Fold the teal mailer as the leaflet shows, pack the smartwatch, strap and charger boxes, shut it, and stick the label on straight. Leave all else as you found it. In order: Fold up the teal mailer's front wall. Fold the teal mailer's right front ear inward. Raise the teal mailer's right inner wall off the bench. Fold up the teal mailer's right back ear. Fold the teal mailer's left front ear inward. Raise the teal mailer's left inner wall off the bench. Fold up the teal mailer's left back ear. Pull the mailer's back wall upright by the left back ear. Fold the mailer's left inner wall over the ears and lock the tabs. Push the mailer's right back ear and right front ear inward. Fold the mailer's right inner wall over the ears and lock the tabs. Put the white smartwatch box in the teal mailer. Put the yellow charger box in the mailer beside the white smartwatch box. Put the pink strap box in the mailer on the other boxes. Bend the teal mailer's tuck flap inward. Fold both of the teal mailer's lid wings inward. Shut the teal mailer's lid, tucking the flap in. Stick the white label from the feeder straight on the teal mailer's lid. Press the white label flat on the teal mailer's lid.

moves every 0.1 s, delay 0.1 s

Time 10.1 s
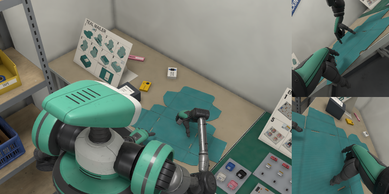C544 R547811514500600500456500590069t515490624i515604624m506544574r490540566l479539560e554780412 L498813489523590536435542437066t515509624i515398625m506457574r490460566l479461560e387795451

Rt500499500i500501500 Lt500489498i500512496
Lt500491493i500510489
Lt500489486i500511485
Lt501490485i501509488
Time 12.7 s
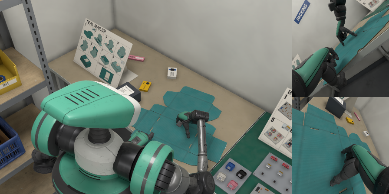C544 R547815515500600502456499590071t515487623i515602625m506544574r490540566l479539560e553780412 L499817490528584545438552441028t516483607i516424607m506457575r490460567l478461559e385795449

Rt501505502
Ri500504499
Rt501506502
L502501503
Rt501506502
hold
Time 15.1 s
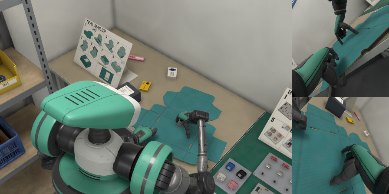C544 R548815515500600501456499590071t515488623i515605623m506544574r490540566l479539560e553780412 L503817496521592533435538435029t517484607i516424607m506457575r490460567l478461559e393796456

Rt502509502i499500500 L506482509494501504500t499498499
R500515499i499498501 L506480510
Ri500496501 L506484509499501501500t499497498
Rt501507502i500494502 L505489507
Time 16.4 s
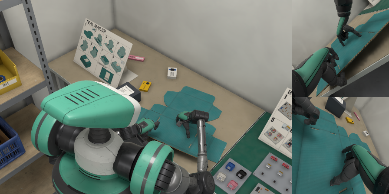C544 R548815515500600502457498590071t515487623i515604624m506544574r490540566l479539560e553780412 L505810500519594528432533434027t516482606i516424607m506457575r490460567l478461559e398795461

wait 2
L504496504500502500500
L506493508500503501500
L510490513500505502500t500500498
Rt500506501 L513489517499507502500
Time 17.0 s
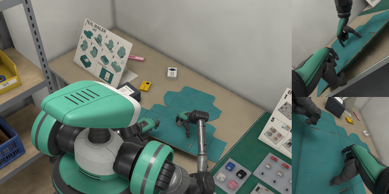C544 R548815515500600502457498590071t515488623i515604624m506544574r490540566l479539560e553781412 L506808501519594527430533436027t516482606i516424607m506457575r490460567l478461559e399795464

L515490522498509503500
L516494524497509504500
L517500526495509505500t499500499
L516505525494509505500t498500499
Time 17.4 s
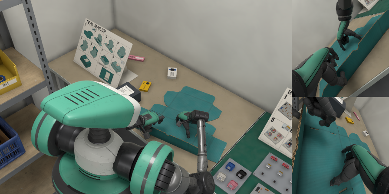C544 R547815515500600502457499590071t515487622i515604624m506544574r490540566l479539560e553780412 L511805508518596523422528444027t517482606i516424607m506457575r490460567l478461559e405791473

L515508524494508505500
L512510520494507504500
L507508513495502503500t498500499
L500503506497496501500e502498503
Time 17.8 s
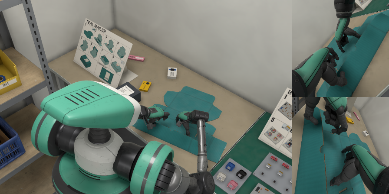C544 R548815515500600502457498590071t515487622i515603624m506544574r490540566l479539560e553780412 L516808516514598513415518451027t517482606i516424607m506457575r490460567l478461559e410788479

L494497497500493499500t498501499
L490494490503493498500
L488494482505496497500t498501499
L487496478505499498500
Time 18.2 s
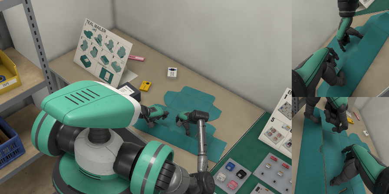C544 R548815515500600502457498590071t515487622i515603624m506544574r490540566l479539560e553780412 L514805513515598516420521444027t515482606i516424607m506457575r490460567l478461559e407790476

L486496478502501500500
L486495481498502502500t500502499
L486490485494504504500
Rt499507501 L487486489491505506500t501502499
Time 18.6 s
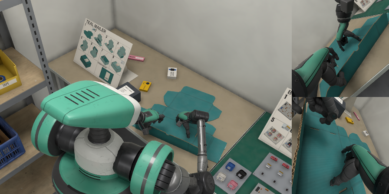C544 R548815515500600502457498590071t515487622i515603624m506544574r490540566l479539560e553780412 L508802504516597517419523446027t515482606i516424607m506457575r490460567l478461559e402790474

L490486492491505506500t501501500
L493490494493504505500
L496496498496503503500t501500500
L499499500
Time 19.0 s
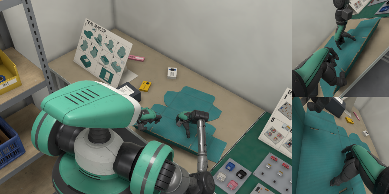C544 R548815515500600502457499590071t515487622i515603624m506544574r490540566l479539560e553780412 L504797500510599507415512450028t516483606i516424607m506457575r490460567l478461559e402789477

hold
hold
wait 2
L502502502
hold
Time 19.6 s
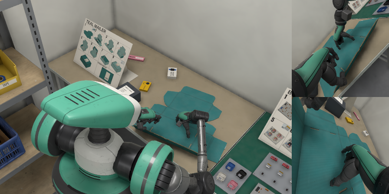C544 R547815515500600502457498590072t515487622i515603624m506544574r490540566l479539560e553780412 L503797500510599506414511450027t516482606i516424607m506457575r490460567l478461559e402789477

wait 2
Rt499509503i501487504 Lt500501500i500499500
R501512498t500516503i500486502 Lt499506506i499494506
R501507498t500518501i500484497 Lt499510513i499488515
R501498498t500519498i500486498 Lt499513516i499485517
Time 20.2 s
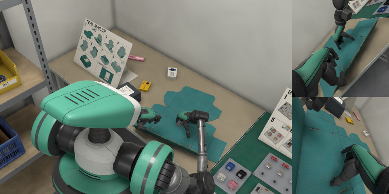C544 R547815515500600502457498590070t514488623i515602624m506544574r490540566l479539560e553780412 L503797500510599506414511450033t516486610i515419612m506457575r490460567l478461559e402789477

R501490498498501500500t501517494i501485492 Lt499516511i500484510
R501480498500502500500t501515486i501488485 Lt501516505i500489503
R503472494500504500500t501511486i501490486 L501499501t502512501i501492499
R506467484500509500500t500505491i500497492 L506497504500502500500t500506499
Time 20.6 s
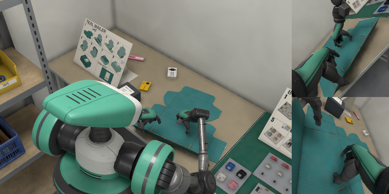C544 R548810515500600500458500591035t516512613i516579612m506544574r490540566l479539560e555779412 L504798501509599506414511450064t516506624i515399625m506457575r490460567l478461559e403789477

R509464475500514500500t500504497i500499500 L514494509499505501500t499502499
R511462469500518500500t500511497i501491498m500500498r500500498l500500498 L524489518499510503500
R512462466500519500500t500502500i500498499m500499500r500501500l501500500 L533485525499514504500
R511466463500517500500t500499499m500500501 L538482529499516504500
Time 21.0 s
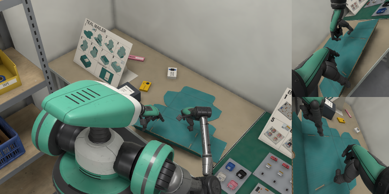C544 R552795504500600501477499597022t516521606i517573607m506544573r490540565l478539559e560778402 L510795506507600504409508459067t515510623i516399625m506457575r490460567l478461559e412784484

R509475461500513501500i499504501r500500501l500500501 L540481529499516503500t501501500
R504492457502504501500e501501457 L539482528499516503500t500501500e536461531
R499509453503495501500t500499500e494503445 L537486527499516503500e529454532
R495521451504489501500e488502437 L528501524500512502500e522465521
